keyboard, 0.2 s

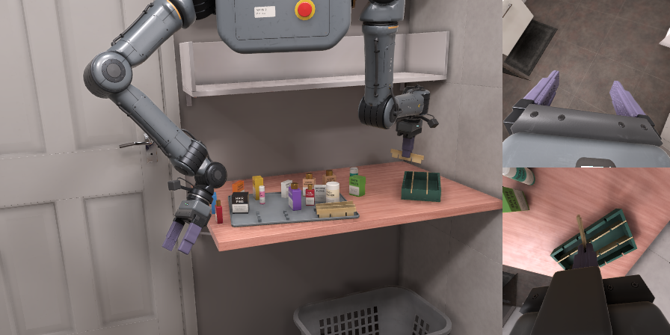R 548 399 1625, -4 99 9, 68 -4 73, 3. L -211 483 1080, -42 74 -53, -55 26 80, 94. Base. Camera 536, -1 25 97, 100 4 0

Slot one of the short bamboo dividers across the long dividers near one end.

R> d30 f3 w18 i1 q8 x3
